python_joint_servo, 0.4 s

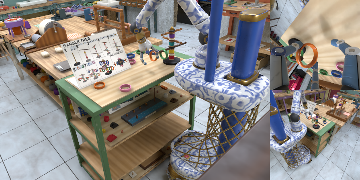R joints -31 29 1 112 -25 57 24, 415 119 956, -3 -43 -90, 90 38 -21, 87, tips 0 -47 147, 50 29 147, -42 26 147. Torso joints 578. Base. Camera -625 1105 1560, 67 -53 -51, -65 -75 -7
arm.servo_j([-0.536, 0.514, 0.023, 1.954, -0.436, 0.993, 0.413])
arm.gripper.move(0.087)
arm.move_thumb(0.000, -0.047, 0.147)
arm.move_index(0.050, 0.029, 0.147)
arm.move_middle(-0.042, 0.026, 0.147)
torso.move(0.578)
base.move(0.000, 0.000, 0.000)

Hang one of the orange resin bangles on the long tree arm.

arm.servo_j([-0.495, 0.494, -0.004, 2.015, -0.457, 0.951, 0.388])
arm.gripper.move(0.072)
arm.move_thumb(0.000, -0.041, 0.146)
arm.move_index(0.051, 0.028, 0.147)
arm.move_middle(-0.036, 0.019, 0.147)
